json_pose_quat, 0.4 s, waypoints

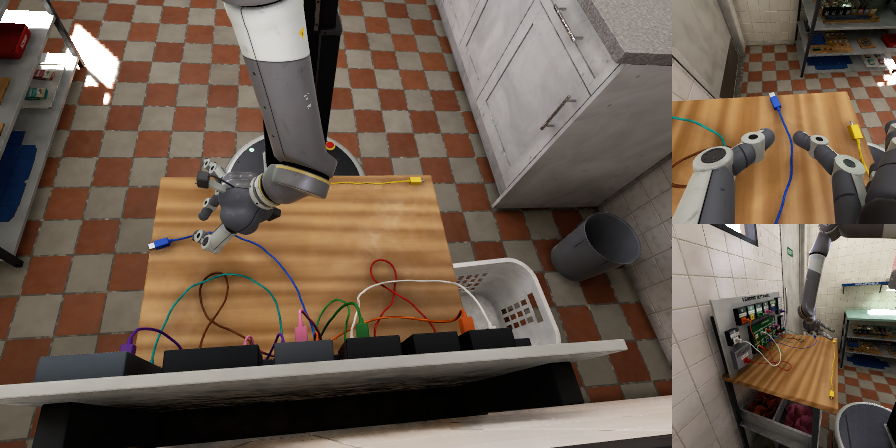R 481 -246 873, -12 -67 -73, -98 19 -1, 24, tips 0 -25 176, 30 125 156, 0 23 178, -30 125 157. Camera 862 -120 1565, -45 17 -88, 16 98 11
{"arm": {"position": [0.481, -0.246, 0.873], "rotation": [0.281, 0.589, -0.719, 0.239], "gripper": 0.024, "thumb": [0.000, -0.025, 0.176], "index": [0.030, 0.125, 0.156], "middle": [0.000, 0.023, 0.178], "ring": [-0.030, 0.125, 0.157]}}

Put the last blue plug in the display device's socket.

{"arm": {"position": [0.480, -0.323, 0.839], "rotation": [0.258, 0.646, -0.669, 0.262], "ring": [-0.030, 0.125, 0.156]}}
